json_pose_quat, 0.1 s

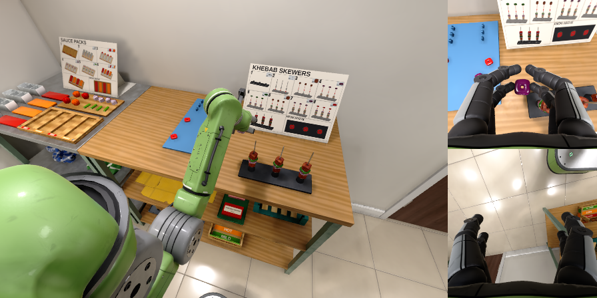R 369 -438 759, 0 0 -100, 0 100 0, 126, tips 18 -74 147, 18 74 147, -18 74 147, -18 -74 147. L 625 242 1046, 71 5 -70, 7 -100 -1, 6, tips 18 12 145, 18 -10 144, -18 -20 147, -18 21 147. Base. Head 29 46. Camera 103 38 1488, 61 33 -72, 48 -88 0
{"right": {"position": [0.369, -0.438, 0.759], "rotation": [0.001, 0.000, -1.000, 0.000], "gripper": 0.126, "thumb": [0.018, -0.074, 0.147], "index": [0.018, 0.074, 0.147], "middle": [-0.018, 0.074, 0.147], "ring": [-0.018, -0.074, 0.147]}, "left": {"position": [0.625, 0.242, 1.046], "rotation": [0.016, -0.922, -0.031, -0.385], "gripper": 0.006, "thumb": [0.018, 0.012, 0.145], "index": [0.018, -0.010, 0.144], "middle": [-0.018, -0.020, 0.147], "ring": [-0.018, 0.021, 0.147]}, "base": [0.000, 0.000, 0.000], "head": [0.498, 0.801]}

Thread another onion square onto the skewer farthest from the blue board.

{"left": {"position": [0.621, 0.181, 1.059], "rotation": [0.012, -0.924, -0.025, -0.382], "gripper": 0.005, "thumb": [0.018, 0.013, 0.144], "middle": [-0.018, -0.010, 0.144], "ring": [-0.018, 0.012, 0.144]}, "head": [0.496, 0.800]}
